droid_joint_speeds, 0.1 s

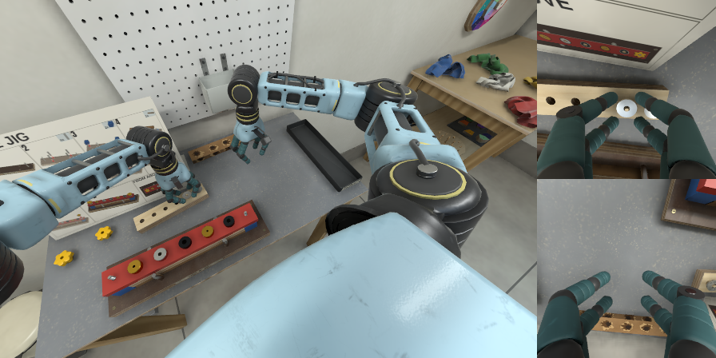R joints 68 61 -70 107 80 -94 -45, 462 -275 121, 0 0 -100, 3 100 0, 39, tips 18 -27 131, 19 27 131, -19 27 131, -19 -27 131. L joints 90 -4 -113 57 -77 71 -34, 515 -44 49, 0 0 -100, -5 -100 0, 20, tips 19 18 131, 19 -18 131, -19 -18 131, -19 18 131. Torso joints 688. Base. Camera 109 -48 577, 43 -37 -82, -64 -76 0

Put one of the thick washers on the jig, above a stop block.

[0.00, 0.00, 0.00, 0.00, 0.00, 0.00, 0.00, 0.66, 0.000, 0.000, 0.000, 0.000, 0.000, 0.000, 0.000, 0.000, 0.000, 0.000, 0.000, 0.000, 0.00, 0.00, 0.00, 0.00, 0.00, 0.00, 0.00, 0.82, 0.000, 0.000, 0.000, 0.000, 0.000, 0.000, 0.000, 0.000, 0.000, 0.000, 0.000, 0.000, 0.000, 0.000, 0.000, 0.00]
